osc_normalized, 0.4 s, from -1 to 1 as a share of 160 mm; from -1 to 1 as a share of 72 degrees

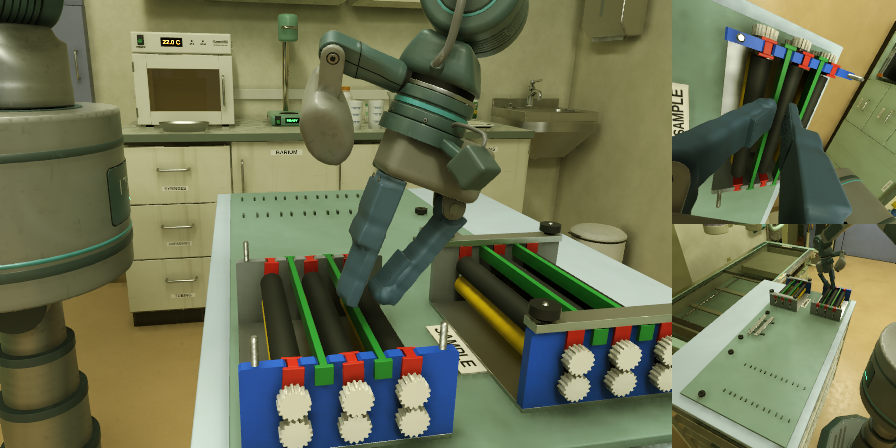R 419 -508 117, -35 2 -94, -94 5 35, 11. Base. Camera 296 -905 296, 24 93 -28, 97 -25 1

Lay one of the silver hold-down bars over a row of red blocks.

[0.331, 0.424, 0.197, -0.002, -0.031, -0.006, 0.36, 0.000, 0.000, 0.000]
